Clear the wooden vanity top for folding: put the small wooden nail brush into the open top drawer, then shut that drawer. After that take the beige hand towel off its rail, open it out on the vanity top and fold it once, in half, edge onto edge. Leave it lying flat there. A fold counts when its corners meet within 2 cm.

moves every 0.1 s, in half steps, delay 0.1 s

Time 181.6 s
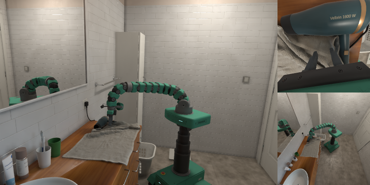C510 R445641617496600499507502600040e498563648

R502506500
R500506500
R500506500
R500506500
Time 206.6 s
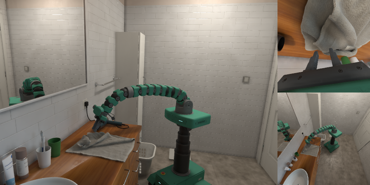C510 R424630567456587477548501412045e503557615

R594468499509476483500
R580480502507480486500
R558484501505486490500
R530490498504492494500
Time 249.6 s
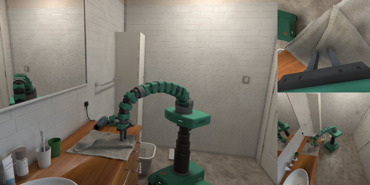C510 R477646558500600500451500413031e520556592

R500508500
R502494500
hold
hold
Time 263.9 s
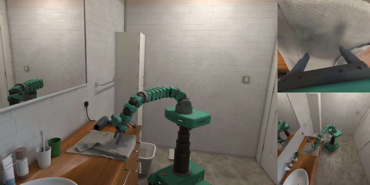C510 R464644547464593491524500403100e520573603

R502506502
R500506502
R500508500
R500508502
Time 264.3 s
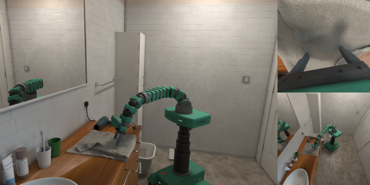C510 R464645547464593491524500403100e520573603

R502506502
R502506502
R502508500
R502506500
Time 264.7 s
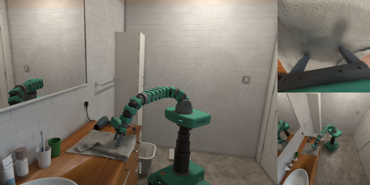C510 R464648547463593491524500403100e520574603

R502496502
hold
hold
hold
hold
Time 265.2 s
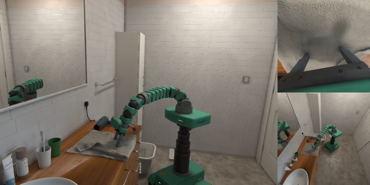C510 R464647547464593491524500403100e520574603

hold
R504498500
R516500499
R528500498
R534500498
R536500496
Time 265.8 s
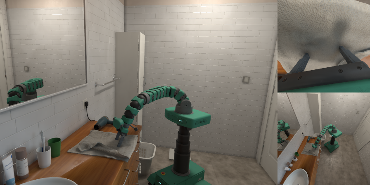C510 R467648547463593491524500403100e522573603

R534500496
R536500496
R534500496
R530500496
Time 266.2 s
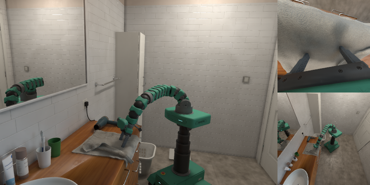C510 R475648547463592491524501403100e528571604

R518500497
hold
hold
hold
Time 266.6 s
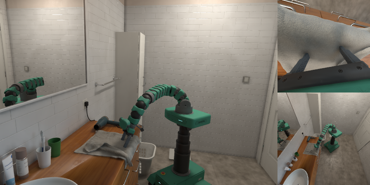C510 R477648547463593491524501403100e529571604

hold
hold
hold
hold
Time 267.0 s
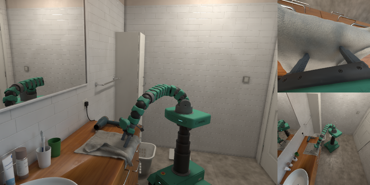C510 R477648547463593491524500403100e529571604

hold
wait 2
R504500498
R512500499496500498500
R522498503494500496500
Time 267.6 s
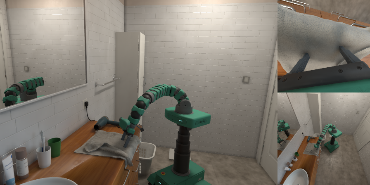C510 R477648547463593491524501403100e529571604

R528500506494500496500
R525498509492500496500
R521500515
R517502519496500498500
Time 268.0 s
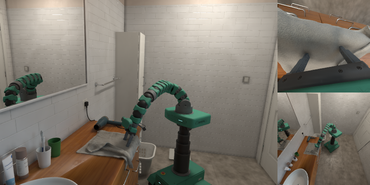C510 R482647549465593487524496403100e537560603

R515502517496500498500
R513502521496500498500
R509502514
hold
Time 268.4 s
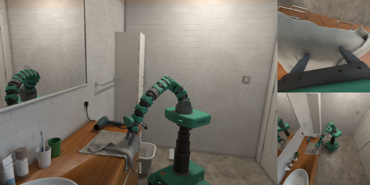C510 R484647554465592485524494403100e543555601

R500504500
hold
hold
hold
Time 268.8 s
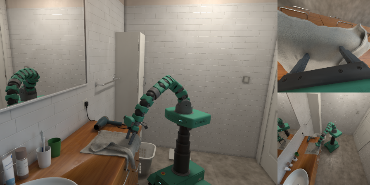C510 R484647554465593486524494403100e543555601

hold
R502504500498500498500
hold
hold
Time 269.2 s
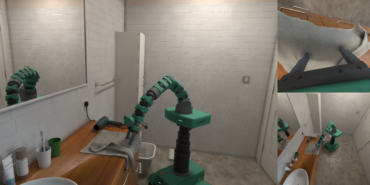C510 R485647554465593485524494403100e543555601

hold
hold
hold
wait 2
R498478498500498502500e506484492
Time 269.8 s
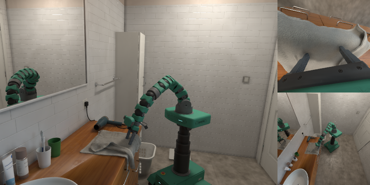C510 R485647554465593485524494403100e543555601

R494456496502498504460e513466485
R488444493504496506460e509456479
R477440487504492508460e501454478
R456446472499484512460e482472493
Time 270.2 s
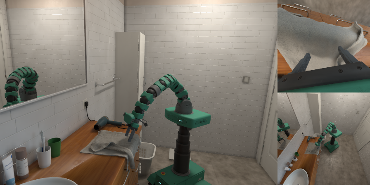C510 R482638553463592487527497404063e545546597

R436458463495476516472
R421468456491474519500
R417470450489472521500
R415472451489470521500
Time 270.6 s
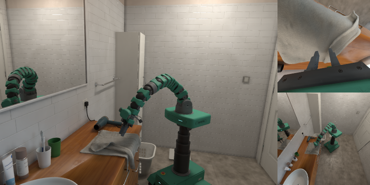C510 R471630546457588478541497409032e537547599

R417474448487470519500
R415480453487472517500e427552520
R421490454489474517500e436552505
R434508458491480515500e446566499
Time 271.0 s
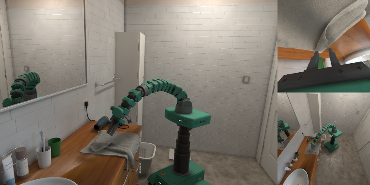C510 R450626533453579460562498422032e518559603

R446522465491486511500e454578499
R452530467493488510500e462584492
R456534470492490508500e469578486
R465536474494492506500e477572481
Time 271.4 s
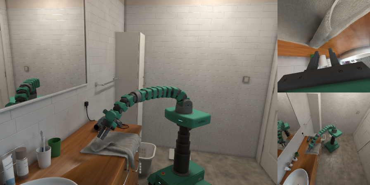C510 R438632525453574451571499429032e509577601

R473526479494494506500e487566485
R485514487496496504500e495542488
R496506496
hold
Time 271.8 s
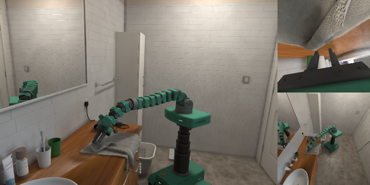C510 R433637521454571447574498433032e507587598

hold
hold
hold
R502498502
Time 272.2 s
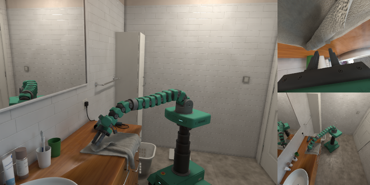C510 R433637521453571447574498433032e507587598

R502504502
R500506502
R500508502
R500508502
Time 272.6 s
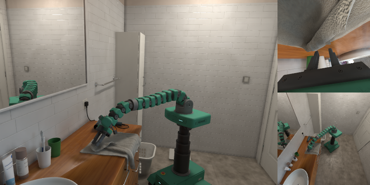C510 R433639521453571447574498433032e507588599

R502508500
R500508500
R500506502
R500506502
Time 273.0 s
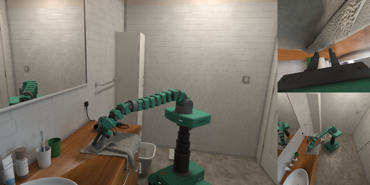C510 R433641521453571447574498433032e506590599

R500506502
R500508500
R502506500
R502506500
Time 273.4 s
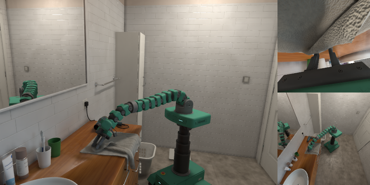C510 R433644521453571447574498433032e506591598

R500506502
R502508500
R502506500
R502506500
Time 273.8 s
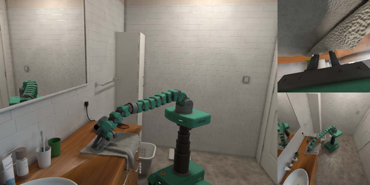C510 R433645521453571447574498433032e506593598

R500508502
R502496500
R502494500
hold
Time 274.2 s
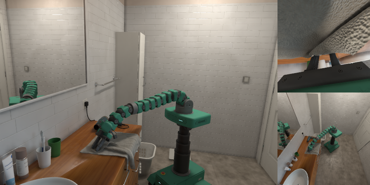C510 R433646521453570447574498433032e507593598

hold
hold
R500498502
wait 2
R500500502
hold
